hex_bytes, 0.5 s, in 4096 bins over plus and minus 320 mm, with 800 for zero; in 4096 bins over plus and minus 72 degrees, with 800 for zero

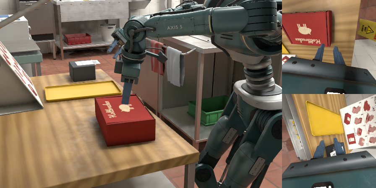R -138 389 1643, -52 59 -62, -62 -76 -21, 30. L -46 358 964, -18 97 15, 0 15 -99, 30. Base. Camera 523, 0 34 94, 100 0 0

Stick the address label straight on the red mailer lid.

5DB7CD78872484878FB94800800800800800800BA3800800800
